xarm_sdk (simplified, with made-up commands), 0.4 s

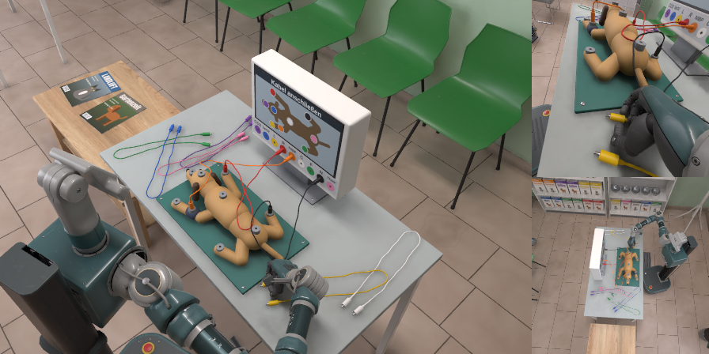R 327 -308 2, -22 29 -93, 77 64 2, 7, tips 17 33 107, 18 65 109, 6 43 74, -10 41 66, -21 39 59. Base. Camera -258 -639 1209, 58 34 -74, 51 -86 0
arm.set_servo_cartesian([327.5, -308.3, 2.4, 179.1, -21.3, 129.9])
arm.set_gripper_position(59)
arm.move_thumb(17.4, 32.6, 106.7)
arm.move_index(17.9, 65.1, 108.7)
arm.move_middle(6.2, 43.4, 73.8)
arm.move_ring(-10.0, 40.6, 66.3)
arm.move_little(-21.4, 38.7, 59.3)
base.move(0.0, 0.0, 0.0)

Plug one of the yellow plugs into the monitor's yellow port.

arm.set_servo_cartesian([324.5, -309.4, -3.6, 180.3, -21.6, 129.5])
arm.set_gripper_position(8)
arm.move_thumb(17.4, 35.0, 106.7)
arm.move_index(18.1, 56.9, 107.1)
arm.move_middle(6.1, 43.7, 73.7)
arm.move_ring(-10.1, 40.6, 66.0)
arm.move_little(-20.8, 38.7, 59.3)
base.move(-0.1, 0.0, 0.0)
